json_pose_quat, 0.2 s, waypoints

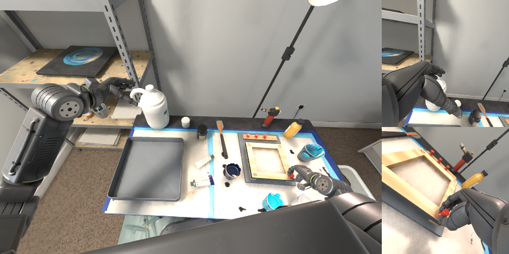R 256 -532 60, 0 0 -100, 96 -29 0, 11, tips 12 28 103, 20 49 104, 5 53 104, -8 36 48, -19 34 44. L 536 114 439, 16 -76 -63, -99 -12 -11, 81, tips 13 10 103, 18 -89 104, 3 -89 105, -11 -90 102, -24 -88 86. Base. Head -10 53. Camera 119 -8 753, 60 -11 -79, -18 -98 0
{"right": {"position": [0.256, -0.532, 0.060], "rotation": [0.000, 0.804, 0.595, 0.001], "gripper": 0.011, "thumb": [0.012, 0.028, 0.103], "index": [0.020, 0.049, 0.104], "middle": [0.005, 0.053, 0.104], "ring": [-0.008, 0.036, 0.048], "little": [-0.019, 0.034, 0.044]}, "left": {"position": [0.536, 0.114, 0.439], "rotation": [0.247, 0.658, -0.616, 0.355], "gripper": 0.081, "thumb": [0.013, 0.010, 0.103], "index": [0.018, -0.089, 0.104], "middle": [0.003, -0.089, 0.105], "ring": [-0.011, -0.090, 0.102], "little": [-0.024, -0.088, 0.086]}, "base": [0.000, 0.000, 0.000], "head": [-0.181, 0.919]}

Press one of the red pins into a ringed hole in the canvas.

{"right": {"position": [0.258, -0.533, 0.079], "rotation": [-0.001, 0.804, 0.594, 0.001], "gripper": 0.035, "thumb": [0.013, 0.017, 0.105], "index": [0.020, 0.064, 0.105], "middle": [0.005, 0.065, 0.105], "ring": [-0.008, 0.034, 0.052], "little": [-0.018, 0.033, 0.047]}, "left": {"position": [0.536, 0.113, 0.438]}}
